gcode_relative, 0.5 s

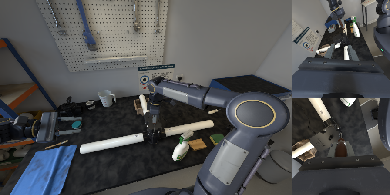R 433 -159 287, -1 -1 -100, -91 41 0, 27. L 404 210 374, 14 -94 -30, -88 3 -48, 42. Base. Camera 57 -19 744, 78 -18 -60, -23 -97 0

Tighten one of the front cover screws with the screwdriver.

T1 G91 G1 X0.3 Y0.1 Z0.0 A-0.1 B-0.2 C62.4 S0.0
